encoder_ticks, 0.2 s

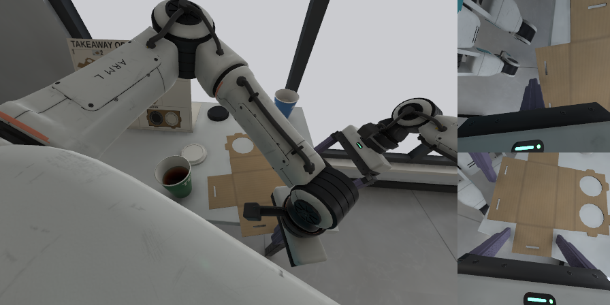R joints 81 24 -92 67 -67 80 -88, 494 -65 16, -28 37 -88, 80 60 0, 125. L joints 98 4 -110 117 89 -69 59, 273 -23 7, 0 0 -100, 80 60 0, 0. Torso joints 289. Base. Head 30 52. Camera 135 38 471, 54 31 -79, 50 -87 0
2972,2325,1005,2813,1284,2958,1046,125,3168,2097,801,3382,3058,1261,2716,0,289,0,0,2048,2389,2638

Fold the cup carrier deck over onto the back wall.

2972,2325,1005,2813,1284,2958,1046,99,3169,2100,800,3384,3058,1261,2715,0,289,0,0,2048,2388,2637
